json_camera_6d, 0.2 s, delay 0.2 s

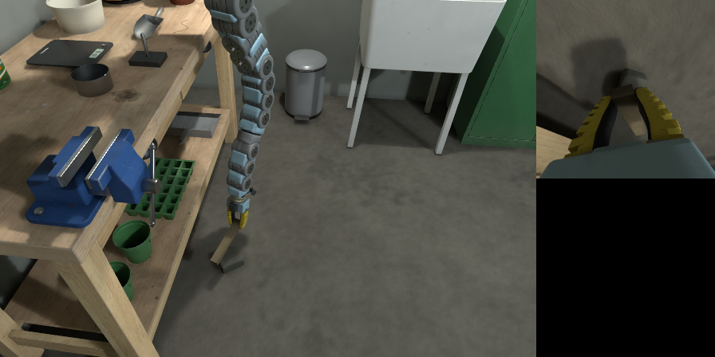R -133 194 1629, -9 84 54, 88 32 -35, 30. Base. Camera 1444, -1 -72 -70
{"arm": {"position": [-0.133, 0.194, 1.629], "rotation": [0.465, -0.445, 0.765, 0.881, 0.318, -0.351], "gripper": 0.030}, "base": [0.000, 0.000, 0.000]}

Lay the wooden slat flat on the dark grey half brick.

{"arm": {"position": [-0.132, 0.213, 1.648], "rotation": [0.465, -0.443, 0.766, 0.881, 0.318, -0.351], "gripper": 0.021}, "base": [0.000, 0.000, 0.000]}
